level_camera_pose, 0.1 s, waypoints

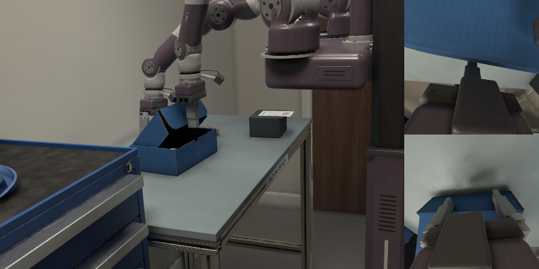R -182 421 1568, -7 99 -12, 47 14 87, 94. L -48 355 1445, 0 100 0, 47 0 88, 0. Base. Camera 1266, -2 26 97, 100 6 0
R455605642493599488547514587094 L488589611500600500547500588000 B500500500

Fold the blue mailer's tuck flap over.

R455605642493599488546514588094 L489586611501600500545500589000
